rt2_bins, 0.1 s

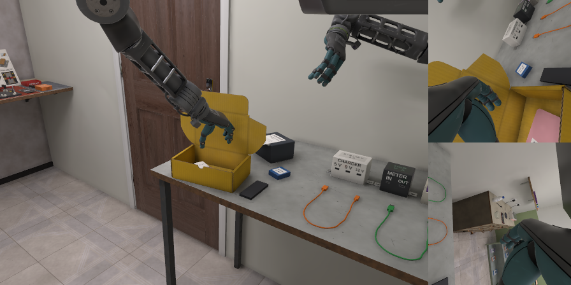R 259 22 356, -3 58 -81, -100 4 6, 96, tips 15 -12 123, 21 106 124, 4 106 125, -13 107 122. L 311 319 140, 37 6 -93, -35 93 -7, 78, tips 15 -1 125, 21 -94 126, 4 -94 126, -13 -94 122. Base. Camera -682 371 539, 93 -4 -37, -5 -100 0

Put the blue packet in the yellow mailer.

0 128 128 128 128 128 128 0 128 128 128 128 128 128 128 128 128 128 128 128 122 119 130 125 135 124 43 128 128 128 128 128 128 128 128 128 128 128 128 128 128 128
